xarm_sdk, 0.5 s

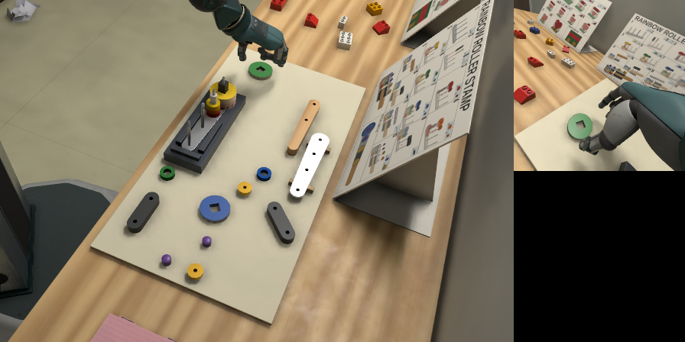R 575 34 65, 10 27 -96, 94 -35 0, 47, tips 15 4 124, 15 89 125, 6 44 74. Base. Camera 289 -805 763, 22 59 -78, 97 -24 10
arm.set_servo_cartesian([574.6, 33.7, 64.6, -179.8, -17.0, 69.2])
arm.set_gripper_position(417)
arm.move_thumb(15.0, 4.2, 124.3)
arm.move_index(15.3, 88.8, 125.4)
arm.move_middle(6.5, 43.8, 74.0)
base.move(0.0, 0.0, 0.0)

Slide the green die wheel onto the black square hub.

arm.set_servo_cartesian([574.7, 33.7, 56.5, -180.1, -17.2, 69.1])
arm.set_gripper_position(418)
arm.move_thumb(15.0, 3.9, 124.1)
arm.move_index(15.4, 89.0, 125.4)
arm.move_middle(6.5, 43.1, 74.1)
base.move(0.2, 0.0, 0.0)
